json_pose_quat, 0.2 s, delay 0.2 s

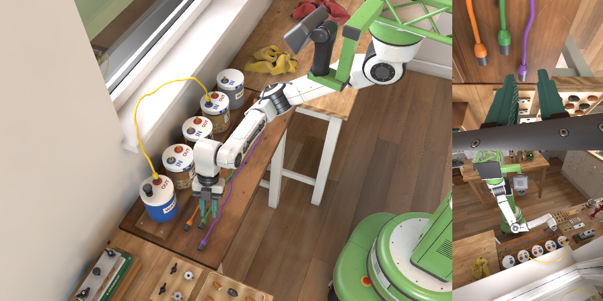R 605 517 903, -18 33 -93, -89 -46 1, 27. Base. Camera 136 978 2041, 39 -48 -78, -81 -59 -5
{"arm": {"position": [0.605, 0.517, 0.903], "rotation": [0.096, -0.837, 0.513, 0.163], "gripper": 0.027}, "base": [0.000, 0.000, 0.000]}

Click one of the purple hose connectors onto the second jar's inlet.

{"arm": {"position": [0.588, 0.568, 0.864], "rotation": [0.117, -0.764, 0.617, 0.147]}}
